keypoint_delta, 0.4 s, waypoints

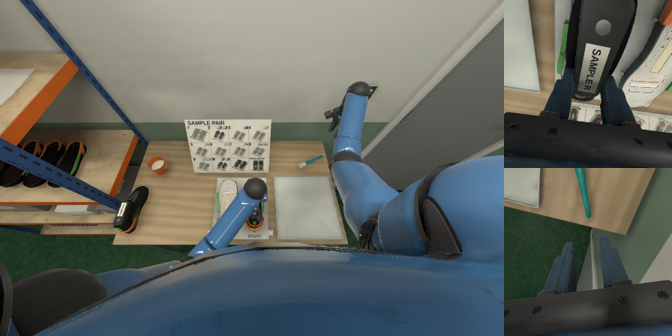R 400 662 581, 0 100 0, -42 0 91, 30. L 12 758 277, 0 98 21, -100 0 0, 36. Base. Head -10 60. Camera 892, 0 87 50, 100 0 0

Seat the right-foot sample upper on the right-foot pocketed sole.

R500500499 L500500500484501501516501500 B500500500 E499500
